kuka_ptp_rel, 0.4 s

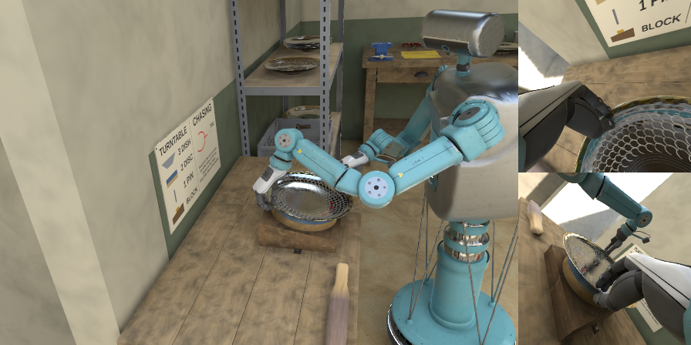R joints 30 15 -56 122 -2 -57 23, 445 69 117, 42 28 -86, 60 63 50, 10, tips 15 34 124, 24 57 124, 9 60 125. L joints 66 22 -31 75 22 -101 63, 645 268 147, -10 -23 -97, -70 -67 23, 0, tips 15 -36 123, 24 -50 126, 5 -50 123. Torso joints 243. Base. Camera 376 1347 811, 24 -86 -44, -97 -23 -6

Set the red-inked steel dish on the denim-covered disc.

R: GRIP(42.6)
R: SET_thumb({thumb_x -0.1, thumb_y -10.5, thumb_z 0.3})
R: SET_index({index_x -0.8, index_y 11.8, index_z 0.9})
R: SET_middle({middle_x -1.9, middle_y 11.4, middle_z 0.9})
